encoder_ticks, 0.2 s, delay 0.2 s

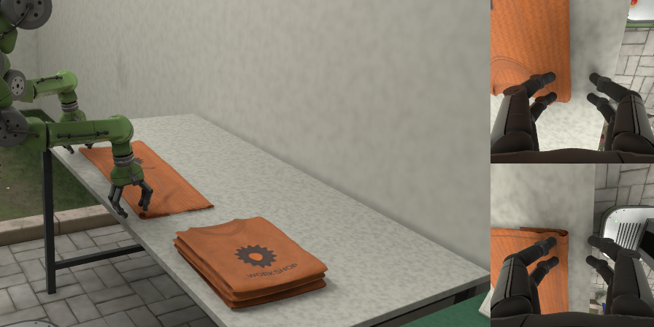R joints -4 -40 44 83 152 93 -23, 373 -180 31, 18 0 -98, -98 0 -18, 47, tips 18 -31 146, 18 32 146, -18 31 147, -18 -31 146. L joints 40 -26 51 63 36 -94 -13, 384 410 33, 20 0 -98, -98 0 -20, 51, tips 19 33 147, 18 -33 146, -18 -34 147, -18 33 146. Torso joints 833. Base. Camera -218 -1695 775, 51 79 -34, 85 -51 8
2002,1598,2551,2997,3772,3101,1782,47,18,-31,146,18,32,146,-18,31,147,-18,-31,146,2502,1748,2628,2761,2454,977,1904,51,19,33,147,18,-33,146,-18,-34,147,-18,33,146,833,0,0,2048

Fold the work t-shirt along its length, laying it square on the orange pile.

2001,1593,2633,2978,3689,3302,1698,47,18,-32,146,18,31,146,-18,31,147,-18,-32,146,2475,1736,2703,2746,2461,819,2005,50,19,33,147,18,-33,146,-18,-34,146,-18,34,146,833,0,0,2048
